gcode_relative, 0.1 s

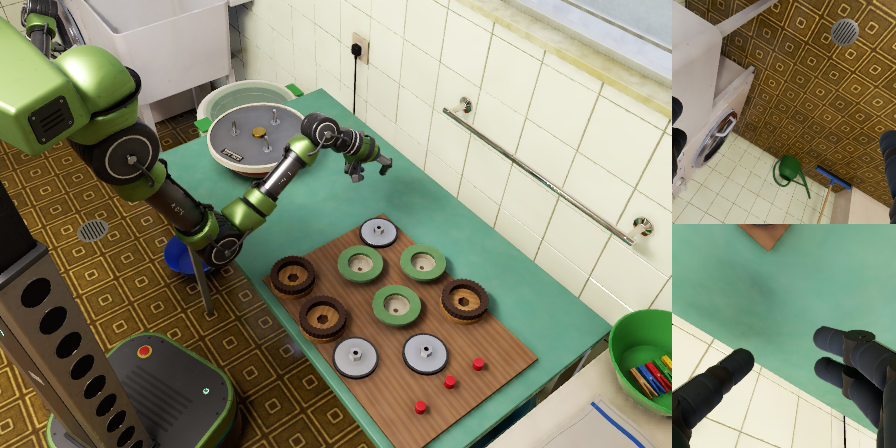R 638 -424 960, 43 -4 -90, -37 90 -22, 40, tips 0 -29 145, 12 28 147, -12 28 147. L 532 686 953, 33 34 -88, -94 6 -33, 126, tips 0 75 145, 12 -74 147, -12 -74 147. Base. Camera -372 -949 1981, 58 36 -73, 53 -85 0

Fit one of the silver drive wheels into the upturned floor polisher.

T1 G91 G1 X-11.5 Y-10.3 Z-6.7 A0.2 B3.8 C-1.1 S40.2
